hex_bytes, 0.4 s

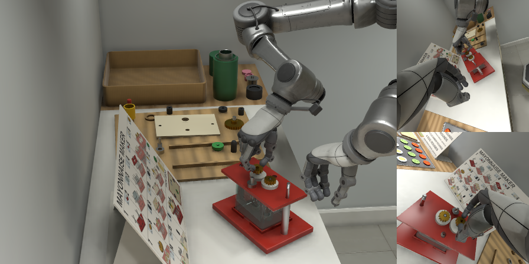R 143 774 1209, -3 100 -1, -83 -2 -56, 8, tips 17 34 122, 18 67 124, 7 48 68, -11 47 60. L 260 677 955, 0 100 -1, 60 0 -80, 14, tips 16 -35 134, 25 -66 135, 6 -66 135, -11 -66 131. Base. Camera 925, 0 49 87, 100 0 0

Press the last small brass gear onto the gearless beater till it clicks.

7FA7DB80F726920809FFF8138877AD8277807938008008008007F57FD7FF804801800800800DCE800800800800800800800800800800800800800800800
